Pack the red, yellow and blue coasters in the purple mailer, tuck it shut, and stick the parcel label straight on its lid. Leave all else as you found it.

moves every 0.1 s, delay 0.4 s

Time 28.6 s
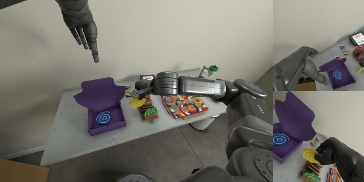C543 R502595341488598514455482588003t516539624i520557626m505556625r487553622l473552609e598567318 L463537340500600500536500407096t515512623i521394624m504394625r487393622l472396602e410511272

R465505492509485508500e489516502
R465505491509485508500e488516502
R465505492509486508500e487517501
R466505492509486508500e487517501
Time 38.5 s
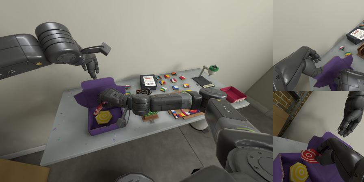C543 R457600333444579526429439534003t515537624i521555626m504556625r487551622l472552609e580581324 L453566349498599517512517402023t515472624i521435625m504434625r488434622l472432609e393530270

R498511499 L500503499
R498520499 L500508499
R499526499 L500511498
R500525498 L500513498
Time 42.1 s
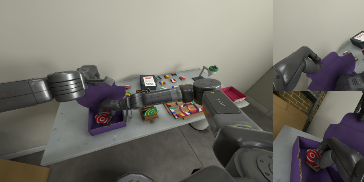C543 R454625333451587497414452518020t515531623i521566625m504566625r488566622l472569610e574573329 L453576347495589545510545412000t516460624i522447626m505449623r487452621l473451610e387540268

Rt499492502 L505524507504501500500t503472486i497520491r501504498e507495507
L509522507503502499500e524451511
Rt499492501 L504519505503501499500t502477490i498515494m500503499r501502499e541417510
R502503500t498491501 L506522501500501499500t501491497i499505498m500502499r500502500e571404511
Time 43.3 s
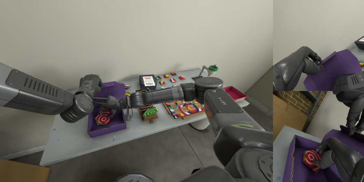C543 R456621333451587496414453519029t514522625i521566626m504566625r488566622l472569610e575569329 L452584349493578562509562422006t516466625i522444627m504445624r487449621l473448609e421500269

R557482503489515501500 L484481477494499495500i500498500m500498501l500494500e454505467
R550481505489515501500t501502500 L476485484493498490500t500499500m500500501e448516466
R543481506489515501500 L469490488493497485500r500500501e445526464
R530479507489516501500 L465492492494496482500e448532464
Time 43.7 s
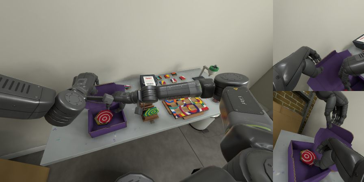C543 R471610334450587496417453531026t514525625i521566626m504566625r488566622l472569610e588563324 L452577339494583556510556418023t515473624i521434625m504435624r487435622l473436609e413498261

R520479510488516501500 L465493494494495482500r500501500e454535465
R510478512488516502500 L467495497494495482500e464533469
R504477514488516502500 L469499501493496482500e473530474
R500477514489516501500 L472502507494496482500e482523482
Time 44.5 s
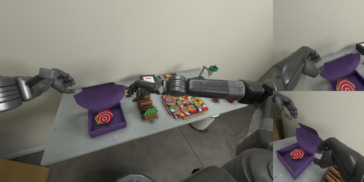C543 R495594342443582492443468576024t515528624i521566626m504566625r488566622l472569610e612557307 L431571332525588541536530412023t515472624i521434625m504434625r488434621l473432610e377517235

R488494520489517501500 L489531505495497485500e493522504
R486498520488516501500 L495532501496497490500
R484499520489516502500 L498523500498498494500
R487501516491513501500 L501511499499499497500
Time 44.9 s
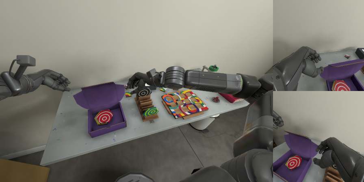C543 R493587349440579493463481591024t515528624i521566626m504566625r488566622l472569610e609555310 L422575338545582536548512413023t515472624i521434625m504434625r488434621l473432610e372524232

R491501511494510501500
R496499506497505501500
R499499501499502500500
L500499499
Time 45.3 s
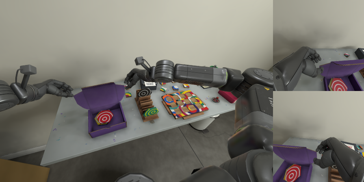C543 R487587357437577494485496599024t515528624i521566626m504566625r488566622l472569610e600554318 L421586338555577533551501414023t515472624i521434625m504434625r488434621l473432610e370531233

R500499499
hold
R499499500499500500500 L500499499499500499500
R498499503496499499500 L499499501496499498500
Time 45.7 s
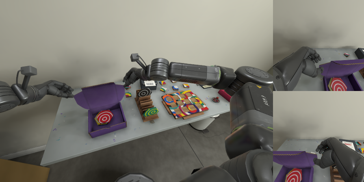C543 R485587359436577495492500600024t515528624i521566626m504566625r488566622l472569610e596555321 L421586338555577533551500414023t515472624i521434625m504434625r488434621l473432610e370532234

R497499505494498498500 L498499502494498498500e503497506
R496500507492497497500 L497500502492497498500
R495502505493498497500 L499502501493498498500e501501505
R494504501496499499500 L503505501
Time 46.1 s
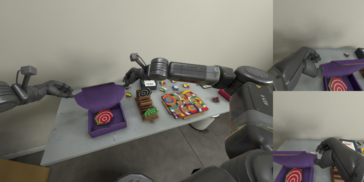C543 R485587360437577493491502600024t515528624i521566626m504566625r488566622l472569610e595554322 L420587339556577532552498414023t515472624i521434625m504434625r488434621l473432610e370531234

R493510496 L507511500499501499500
R493515494 L510514500
R493514494t500504500i500495500m500497501r500496500l500495500 L510514500500501500500t500497500i500503500m500504500r500503500l500504500
R495510495t500505500i500494500m500496501r500495500l500494500 L507510500500500500500t500496500i500504500m500505500r500505500l500505500
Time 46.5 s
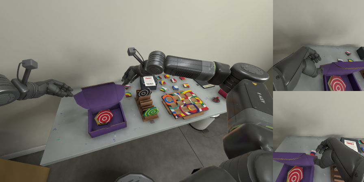C543 R483587362439578484489511599024t515528624i521566626m504566625r488566622l472569610e592553323 L420587339557578527554489416023t515472624i521434625m504434625r488434621l473432610e371531236

R497504497500502500500t500505500i500494500m500495500r500495500l500494500e496498502 L504504500500498500500t500496500i500504500m500505500l500505500
R499502498500504499500t500505500i500494500m500494500r500495500l500494500 L502501499500496501500t500496500i500505500m500505500r500505500l500506500
R499500498501505499500t500505500i500494500m500494500r500495500l500494500 L502501498500495501500t500496500i500505500m500505500r500505500l500506500
R499501498501505500500t500505500i500494500m500494500r500495500l500494499 L503502498500495501500t500496500i500505500m500505500r500505500l500506500
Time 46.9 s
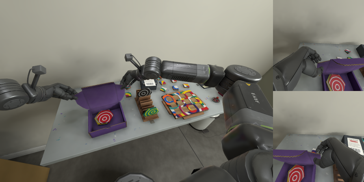C543 R480593360439578484488512599020t515529625i521564626m504565626r487564622l472566610e590555324 L423593340558578525553488416020t515471624i521435625m504436625r488435621l473434610e372533239

R499501497500505500500t500505500i500493500m500494500r500495500l500493499 L503501498499494500500t500496500i500505500m500505500r500505500l500506500
R500500496500508499500t500505500m500494500r500495500 L503500496499491501500t499496500i500505500m500505500r500505500l500505500
R501499494500512498500t500508497i500495498m500498498r500499499l500495500 L504499494499487502500t499498500i500505500m500501500r500505500
R500499491501516498500t502520491i499491495m501495496r500497499 L505499492500483502500m500502499r500505500l500503500
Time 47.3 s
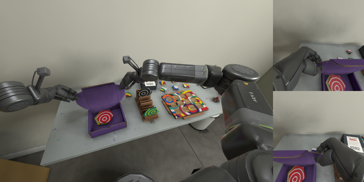C543 R480594360439578487494511599007t515535625i521556626m504558626r487558622l472559610e589555325 L424594340556578529557489419009t515466624i521441625m504443626r488442622l472441610e372534240

R500499489501519498500t504530485i499487493m501492495r501496498 L507499491500481502500t502487495i499506497m500505497
R499498487501520498500i499486493m501491495 L508498491499481502500t503475490i499510495m500509496r501504498e510491517
R498498486500520498500i498485493m500490495l500499500 L511498492499481502500t505470486i499512494m501510495r501506497
R495497486500518498500 L513497492499481502500t505472487i499512494r501507496
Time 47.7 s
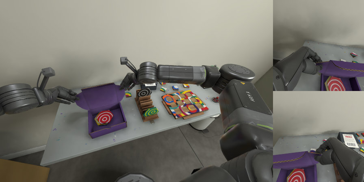C543 R480594359439579496507511599001t515537625i521551625m504555626r487555622l472552609e587555326 L425594339549579535569489428003t515464625i521447626m504445626r487447622l472447610e372534242

R492497486501516499500e467495510 L515497493500483502500i498513493m501512494l500502500
R490497486501514499500m501490495 L516498495500486501500i497515493
R489498487501511499500 L517499498500490500500t503475488i497518492m500510496r501502499
R488498489500506500500 L516499499499494500500m500507497
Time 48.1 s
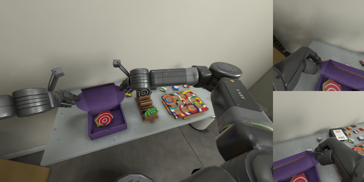C543 R480595355443581513534509593000t516540623i527549624m504556625r488555622l472550609e579555330 L427594336536581546586491449000t515460623i522449625m504445626r487447622l472448610e376532248

R487498491500503501500t502518492i493490495m500493497r500497499 L516500500t501483493i500513495m500504498
R485498491t500504499i498497499m500499500r500501500 L519499501t496495499i496505498m500499500r499500500
R486499490500498501500t499498500i501497499m500503501r500504501l500501500 L519498501t496500500i496501499m500498500l500499500
R492499492499495501500t498498500i502496498m500505501r500505501l500502500 L512500499500506499500t496501499i499501499m500498500r500499500l500498500
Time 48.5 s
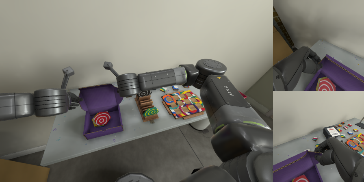C543 R478594351449583524552507585000t516541623i527551625m504555625r488554621l472550609e565554333 L431594334523582552595493468000t520459624i524444626m504450624r488453619l472450610e383530259

R498499494499491501500t496499499i500496498m500505501r500504501l500503500 L505501498500509498500t496502499i499503498m500498499r500498500l500497500
R506500501499487501500t496500499i500497498m500504500r500504500l500503500 L493502497500513497500t496502499i500505498m500498499r500497500l500496500
R512500507499484502500t495495499i500506499m500507500r500507500l499510500 L485502497500516497500t496506500i501502498m500492500r500489501l500492500
R514500511500484502500t495488500i497513500m500510500r500508500l500516500e540499489 L481502499500516498500t496513500i501495499m500487501r500484501l500483500
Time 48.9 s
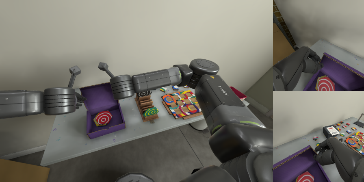C543 R475594349449582525553507584004t520537624i528556627m504555625r488555621l472550609e561554334 L435593334523582553595494469003t520461624i519438627m504447625r487453619l472450610e386529262

R514498511500486502500i494515499r500509500l500513500 L483500500500514499500i502491499r500487501l500487500
R516495508500490500500t500494501i496509500l501509500 L483496496500510500500t499507501i502493500r500490501l501493500
R519492506501494499500t501506500i496497500m500495500r500496500l501497500 L482492492500507501500t500494500i502503500m500504500r500501501l500503499
R520490506502496498500t501508500i498493501m500495500r500495500 L480489492500505502500i501506501m500504500
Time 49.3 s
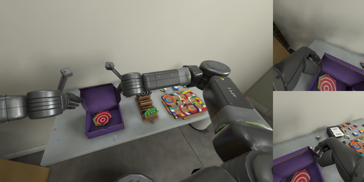C543 R478594350444581515538509592011t516533624i528558625m504561625r488561621l472558609e570555332 L432594333534581548588491453011t516466624i519439625m504441624r488445620l472443610e380531254

R520491510503496496500i498495501m500495500r500495500 L478491495500504504500i500503500m500505500e494496480
R514496515504495495500i499496500m500497500r500498500 L480496503500505507500i500504500
R507501516505494494500t500504499i500498499 L485501508500505508500t501497500i500501500m500501500
R500504509504495495500t500499500i500498500m500499500 L495504508500505507500t500502500i500499500
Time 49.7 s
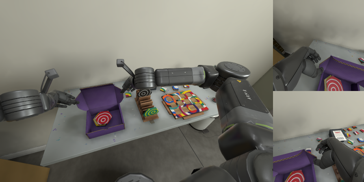C543 R484592354442581509526508596023t515528624i522567625m504565625r488565622l473566609e583554328 L425592332539581543581492442022t515472624i521433625m504435625r488436621l472435609e373533243

R497504502503497496500t500502500i500498500m500499500 L501504504500503505500t500501500i500501500
R497502498t500506498i500496499m500498499 L503502500t501493498i500505499m500502499
Rt500500501i500499500m499500500 Lt500499500i500503500m500501500
R500499498500500500500t500498501i500501500m500501500 Lt500497500m500501500
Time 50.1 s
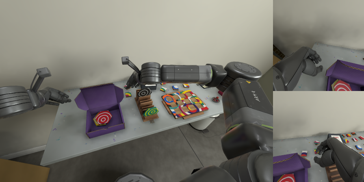C543 R489591359448585509519501598013t515534624i521561625m504561625r488562622l473563609e588553325 L417591333535585541577499437013t515466624i521437625m504438625r488438621l472437609e372531238

Lt499504502i500498501m500499501
Lt500502501i500500501
hold
Li500501500
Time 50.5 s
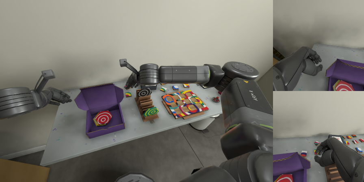C543 R488592359450586510517499598009t515535624i521559625m504560625r488562622l473563609e587553326 L418592334533586540576501435009t515464623i521440625m504440625r488438621l472437609e372531240

R501499499
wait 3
R499502497500501500500 L502502499500501500500
R496505494500502500500 L505504499500502500500
R492507490500503500500e490500505 L510506498500503500500
R489506486500503500500 L513506498500503500500
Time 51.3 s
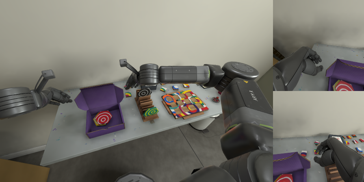C543 R488592359450586509517499598013t515533625i521561625m504561625r488562622l473563609e587553326 L418592334533586540576501435012t515467625i521440626m504439625r488438621l472437609e372531240

R487503484 L516504498
R487501484500499500500 L517501499500503500500
R485498487500495500500 L517499501500506500500t500501500
R484498490500491499500 L514499502499510501500
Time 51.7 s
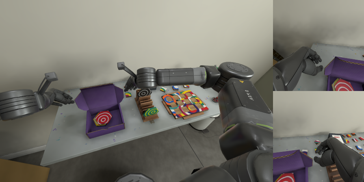C543 R486595357450586511520500598013t515533625i521561625m504561625r488562622l473563609e585554327 L420595334534586539574501433012t515467625i521440626m504439625r488438621l472437609e372533241

R486499493501489499500t501499500 L510499503499510501500
R489499494501489499500 L508498502500509501500t501502500
R491499495501488499500t502498500 L509499501501512501500
R492499495502486499500t502496500i500502500m500501500r500501500l499502500e503496499 L509499500502514502500t502504501i500498500m500499500r500499500l501498500
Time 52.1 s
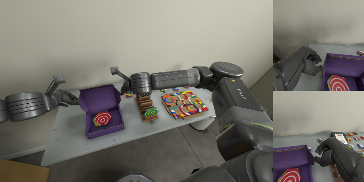C543 R480596352450586509517500599012t514534624i521561625m504561625r488562622l473563609e579555330 L427596334536586536570501429012t514466624i521440626m504439625r488438621l472437609e374533244

R497500490507487500500t502495500 L508501492506513504500t502504501
R503503482511490502500t503495501 L508503483510510506500t502505501
R506507471512495503500t502496501 L511507473512506505500e489519484
R508512465511497503500i501500501 L513512467511503503500t502504500i501499499m500498500r500498500l500499500
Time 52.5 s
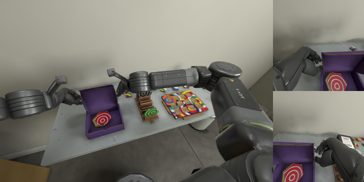C543 R476596349451587502500498600012t514534624i521561625m504561625r488562622l473563609e578555330 L430596335540587530558502418012t514466624i521439626m504439625r488438621l472437609e374532245

R509518463509496502500t501499500i501500500r500501500e502512498 L514518464508504502500e489533483
R510525463506494501500t500501500m500501500l500501500e506521496 L515525465505506503500t501502500e489545480
R508529469502492499500t499501500m500502500r500502500e507522495 L512529471502508503500t499500500e492554477
R507531476499491497500t499499500i501501500m500503500r500503500l500502500e509519494 L509531477499510502500i501500500m500498500r500499500l500498500e495556473
